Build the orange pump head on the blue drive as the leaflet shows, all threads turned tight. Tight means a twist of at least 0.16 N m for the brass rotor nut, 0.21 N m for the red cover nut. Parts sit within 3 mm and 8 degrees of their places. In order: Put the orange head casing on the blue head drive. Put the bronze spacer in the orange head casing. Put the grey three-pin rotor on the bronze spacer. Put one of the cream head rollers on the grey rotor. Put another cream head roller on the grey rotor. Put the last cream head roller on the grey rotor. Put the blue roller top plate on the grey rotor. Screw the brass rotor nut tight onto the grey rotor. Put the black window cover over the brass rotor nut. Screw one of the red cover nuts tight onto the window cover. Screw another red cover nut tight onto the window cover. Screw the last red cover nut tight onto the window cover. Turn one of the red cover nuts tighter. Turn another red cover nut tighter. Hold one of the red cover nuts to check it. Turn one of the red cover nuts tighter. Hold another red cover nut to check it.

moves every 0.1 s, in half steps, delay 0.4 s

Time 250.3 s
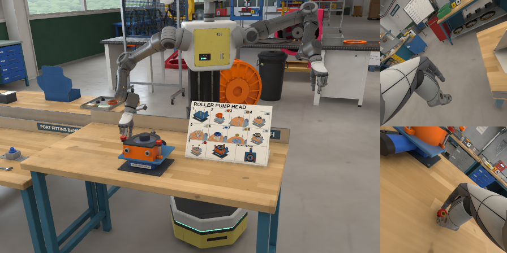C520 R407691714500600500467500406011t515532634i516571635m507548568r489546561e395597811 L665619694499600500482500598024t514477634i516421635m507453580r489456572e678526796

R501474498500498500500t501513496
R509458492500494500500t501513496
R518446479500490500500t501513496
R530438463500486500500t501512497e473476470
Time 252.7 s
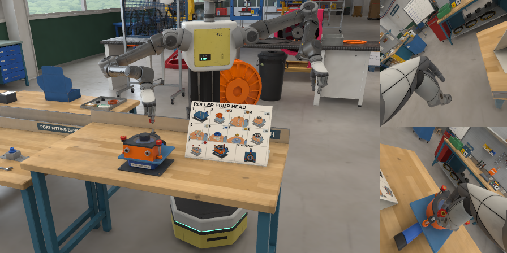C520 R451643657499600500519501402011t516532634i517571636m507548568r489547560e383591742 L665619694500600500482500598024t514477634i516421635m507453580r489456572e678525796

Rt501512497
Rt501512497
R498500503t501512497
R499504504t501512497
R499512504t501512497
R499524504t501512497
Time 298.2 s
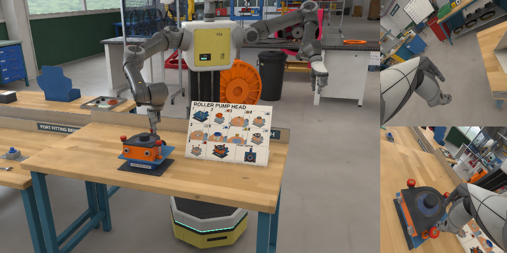C520 R456644626500600500471500596025t514522634i516580635m507547580r489543572e431567673 L666619694499600500482500598024t514477634i516421635m507453580r489456572e678525796

R497500518501464498500
R495498516501464498500
R494498518500464500500
R496500519500464500500
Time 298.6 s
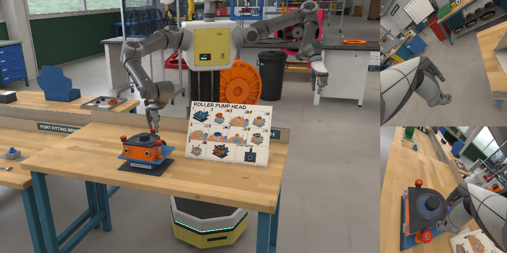C520 R455644630500600500446500584025t514522634i516580635m507547580r489543572e428562673 L666619694499600500482500598024t514477634i516421635m507453580r489456572e678525796

R496500519500464500500
R496500519500464500500
R497500518500464500500
R497498518500464500500
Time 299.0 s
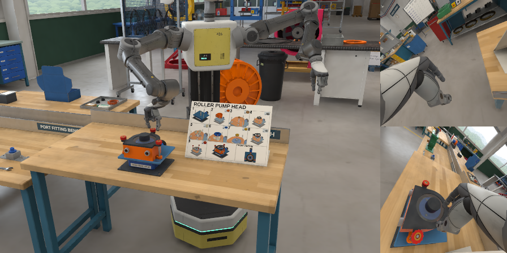C520 R454644633500600500424500565025t514522634i516580635m507547580r489543572e425558675 L666619694499600500482500598024t514477634i516421635m507453580r489456572e678525796

R497498518500464500500
R494500518500464500500
R494500518500466500500
R496500512500480500500
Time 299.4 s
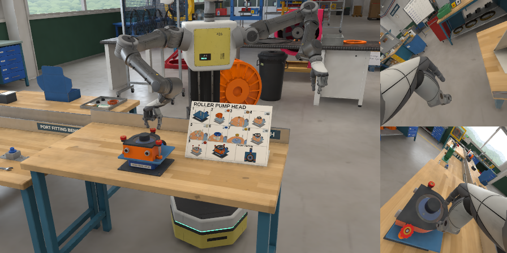C520 R454644637500600500409500542025t514522634i516580635m507547580r489543572e422555677 L666619694499600500482500598024t514477634i516421635m507453580r489456572e678525796

hold
hold
hold
hold
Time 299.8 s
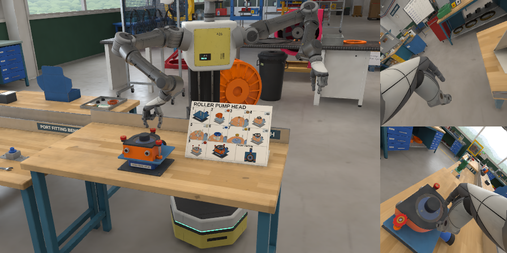C520 R453644640500600500401500515025t514522634i516580635m507547580r489543572e418552679 L666619694499600500482500598024t514477634i516421635m507453580r489456572e678525796

R498498509500484500500
R497500518500468500500
R496500519500464500500
R494500518500464500500
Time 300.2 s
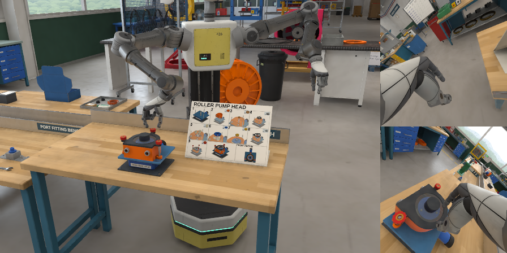C520 R453644641500600500401500513025t514522634i516580635m507547580r489543572e418552679 L666619694499600500482500598024t514477634i516421635m507453580r489456572e678525796

R497500518498464499500
R497500518500464500500
R496500519500462500500
R494502518500464500500
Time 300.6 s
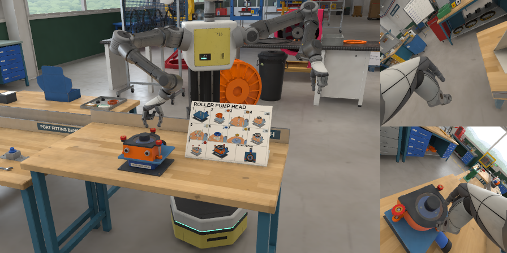C520 R453645643500600500400500494025t514522634i516580635m507547580r489543572e416550681 L666619694499600500482500598024t514477634i516421635m507453580r489456572e678525796

R496502519500464500500
R496502519500464500500
R496502519500464500500
R495502516498464499500
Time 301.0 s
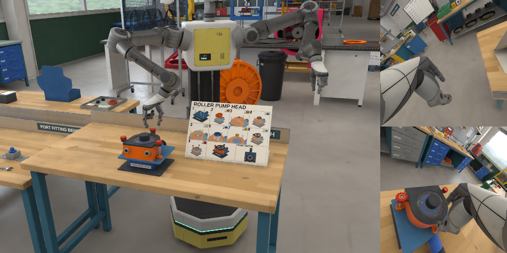C520 R452645647500600500406500466025t514522634i516580635m507547580r489543572e411547684 L666619694499600500482500598024t514477634i516421635m507453580r489456572e678525796

R495502516498464499500
R496502519500464500500
R496502519500464500500
R497504518501464498500e481482523
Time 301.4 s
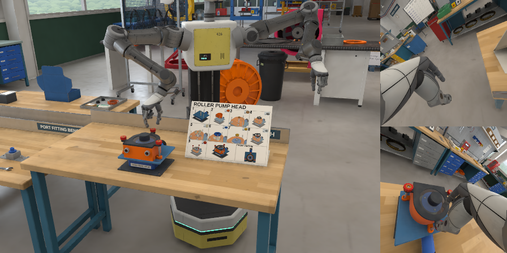C520 R452646650499600500419499441025t514522634i516580635m507547580r489543572e407545689 L666619694499600500482500598024t514477634i516421635m507453580r489456572e678525796

R497504518501464498500
R495506516500464500500
R496518512498470499500
R497528508498478499500
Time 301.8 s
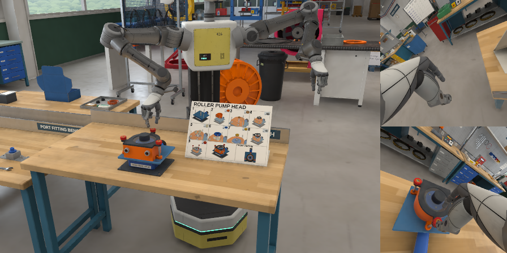C520 R451646654499600500439499421025t514522634i516580635m507547580r489543572e402543694 L665619694499600500482500598024t514477634i516421635m507453580r489456572e678525796

R498534506500488500500
R499532502
R499520502
hold
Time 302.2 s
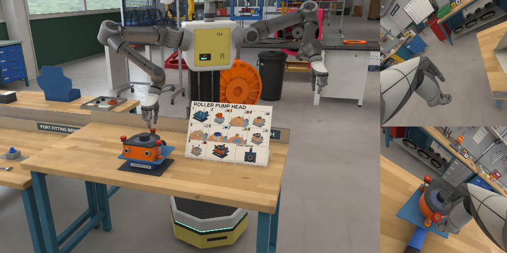C520 R451649657500600500462500408025t514522634i516580635m507547580r489543572e398541699 L666619694499600500482500598024t514477634i516421635m507453580r489456572e678525796

hold
Rt500501500i500499500
Rt501505500i500495500
Rt501508500i500492500
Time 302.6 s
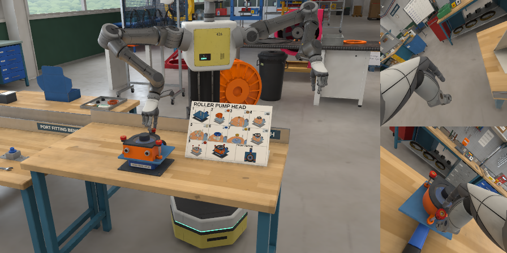C520 R451655657499600500467500406025t514522634i516580635m507547580r489543572e398545698 L665619694499600500482500598024t514477634i516421635m507453580r489456572e678525796

Rt502510500i500490500
Rt501510500i500490500
Rt500499500i500496500
Rt501510497i502488496m500500498r500500498
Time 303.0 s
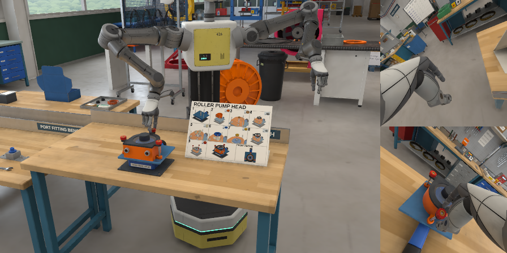C520 R451655657500600500466500406023t514523634i516578635m507547580r489543572e398545698 L665619694499600500482500598024t514477634i516421635m507453580r489456572e678525796

Rt502523492i504476491m500500496r500500497
Rt503533487i505469486r500500497
Rt503532488m500500496r500500497
Rt503532488i504468486m500500497r500500497
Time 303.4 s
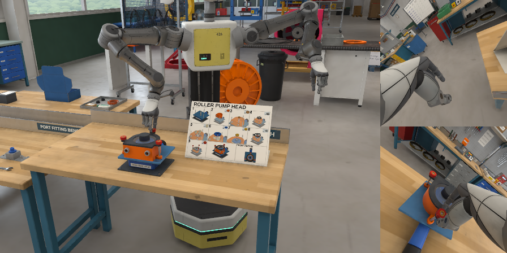C520 R451655657500600500466500406014t515529635i516572636m507547580r489543572e398545698 L665619694499600500482500598024t514477634i516421635m507453580r489456572e678525796

Rt503532488m500500497r500500497
Rt504532488m500500497r500500497
Rt504532487m500500497r500501497
Rt504533487m500500497r500501497
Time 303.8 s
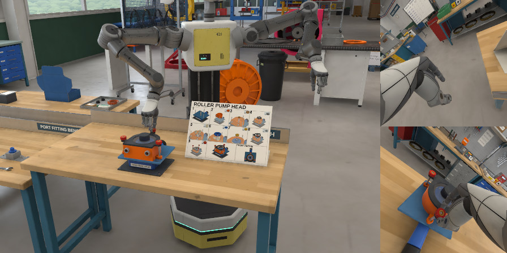C520 R450655657499600500466500406011t515531634i522570636m507547576r489543568e398545698 L665618694500600500482500598024t514477634i516421635m507453580r489456572e678525796

R504498501500506500500t504532487m500500497r500501497
R504498501500544500500t504532487m500501497r500501498
R504498501498578499500t504532487
R506498499500558500500t504532487m500501499r500502499
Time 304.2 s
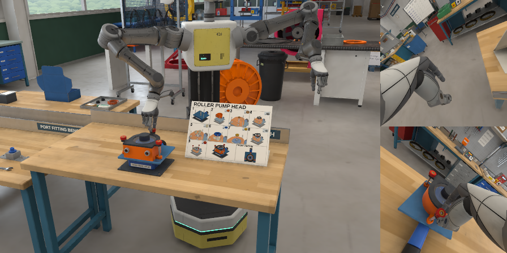C520 R450655657499600500466500406011t515531634i517569635m507547572r489544564e398545698 L665619694500600500482500598024t514477634i516421635m507453580r489456572e678525796

R504498498500522500500t504532487
Rt504532487
Rt504533487
Rt504532487
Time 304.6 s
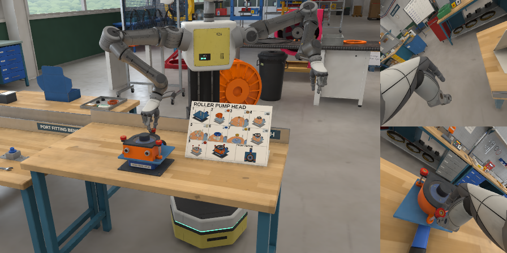C520 R450655658500600500440500420011t515531634i517569635m507548568r489545561e402548693 L665618694500600500482500598024t514477634i516421635m507453580r489456572e678526796

R504498498t504532487
R504498498500508500500t504532487e510500490
R504498498500540500500t504532487e527514473
R504498498500568500500t504532487
